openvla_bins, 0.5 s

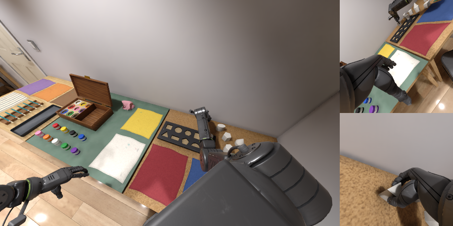R 254 69 874, 0 69 72, 75 -48 46, 28, tips 12 16 104, 20 57 105, 5 57 105, -8 34 51, -17 33 47. L -389 290 459, 0 69 72, -60 58 -55, 81, tips 13 10 103, 18 -89 104, 3 -90 105, -11 -90 102, -24 -88 86. Base. Camera 1495, 0 -69 -72

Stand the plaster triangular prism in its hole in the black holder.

128 122 121 128 128 128 42 128 129 127 128 128 128 128 127 128 127 129 126 127 129 125 128 128 128 128 128 128 255 128 128 128 128 128 128 128 128 128 128 128 128 128 128 128 128 128 128
